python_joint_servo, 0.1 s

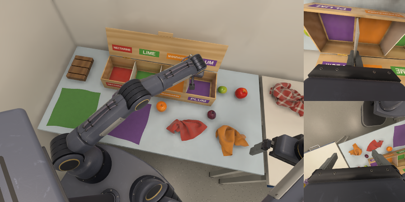R joints 22 -7 6 76 -19 104 -22, 305 -419 472, 0 0 -100, 0 100 0, 110. L joints -35 78 -21 34 -14 63 49, 686 -77 163, 38 10 -92, -26 96 0, 3. Torso joints 567. Base. Camera 92 -141 1003, 39 19 -90, 44 -90 0
right.servo_j([0.392, -0.118, 0.105, 1.321, -0.333, 1.822, -0.390])
right.gripper.move(0.110)
left.servo_j([-0.618, 1.361, -0.368, 0.597, -0.253, 1.092, 0.860])
left.gripper.move(0.003)
torso.move(0.567)
base.move(0.000, 0.000, 0.000)

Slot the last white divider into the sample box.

left.servo_j([-0.613, 1.369, -0.365, 0.585, -0.250, 1.103, 0.855])
left.gripper.move(0.000)
base.move(0.000, 0.000, -0.001)
